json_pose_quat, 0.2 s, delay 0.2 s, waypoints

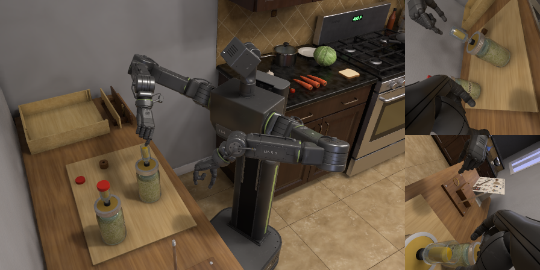R 487 -154 1208, 33 -13 -94, 41 91 2, 29, tips 12 11 104, 12 68 105, 6 36 62, -8 34 55, -18 33 50. L 471 120 1143, 31 11 -95, -33 94 0, 24, tips 13 -14 104, 13 -65 106, 6 -36 62, -8 -34 55, -18 -33 50. Camera 1142 681 2004, -61 -52 -60, -65 76 1
{"right": {"position": [0.487, -0.154, 1.208], "rotation": [0.176, 0.208, 0.962, -0.028], "gripper": 0.029, "thumb": [0.012, 0.011, 0.104], "index": [0.012, 0.068, 0.105], "middle": [0.006, 0.036, 0.062], "ring": [-0.008, 0.034, 0.055], "little": [-0.018, 0.033, 0.050]}, "left": {"position": [0.471, 0.120, 1.143], "rotation": [0.162, -0.164, 0.973, 0.028], "gripper": 0.024, "thumb": [0.013, -0.014, 0.104], "index": [0.013, -0.065, 0.106], "middle": [0.006, -0.036, 0.062], "ring": [-0.008, -0.034, 0.055], "little": [-0.018, -0.033, 0.050]}}

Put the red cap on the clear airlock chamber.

{"right": {"position": [0.488, -0.156, 1.215], "rotation": [0.118, 0.206, 0.971, 0.033], "thumb": [0.013, 0.011, 0.104], "index": [0.012, 0.069, 0.105], "middle": [0.006, 0.037, 0.062], "ring": [-0.008, 0.034, 0.056], "little": [-0.018, 0.033, 0.049]}, "left": {"position": [0.471, 0.119, 1.143], "middle": [0.006, -0.037, 0.062]}}
